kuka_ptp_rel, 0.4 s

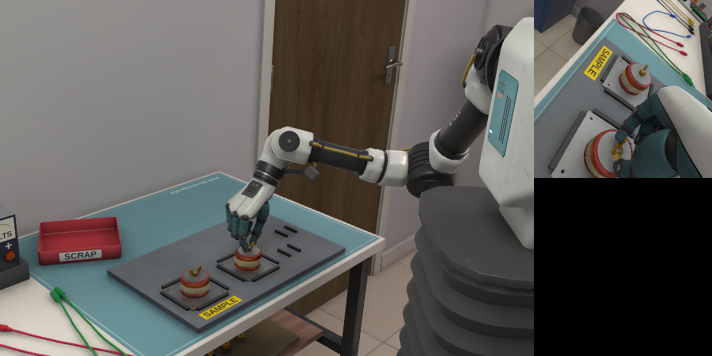R joints 7 33 96 60 -77 -47, 441 -325 71, 0 1 -100, 64 77 0, 8, tips 5 29 124, 16 60 125, 6 43 74, -10 40 66, -21 39 59. Torso joints 435. Base. Camera 370 887 719, 3 -93 -38, -100 -6 5

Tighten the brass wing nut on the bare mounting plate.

PTP_REL {A1 -4.26, A2 -2.75, A3 5.21, A4 -12.92, A5 5.97, A6 18.43}
GRIP(0.0)
SET_thumb({thumb_x 3.0, thumb_y 3.3, thumb_z -1.2})
